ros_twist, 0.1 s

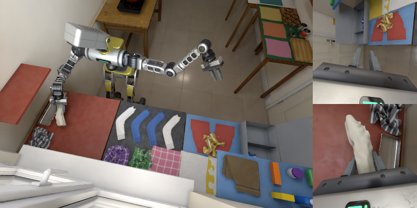R 498 -282 854, 58 -6 -81, 38 -86 33, 44. L 173 798 1242, 38 64 -67, -14 -67 -72, 25. Base. Camera 781 557 1980, -43 -9 -90, -24 97 2

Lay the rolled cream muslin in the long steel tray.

right_twist: {linear: {x: -0.038, y: -0.132, z: -0.005}, angular: {x: -0.11, y: 0.02, z: -0.62}}
right_gripper: {position: 0.039}
left_twist: {linear: {x: 0.000, y: 0.000, z: 0.000}, angular: {x: 0.00, y: 0.00, z: 0.00}}
left_gripper: {position: 0.025}
cmd_vel: {linear: {x: 0.000, y: 0.000}, angular: {z: 0.00}}
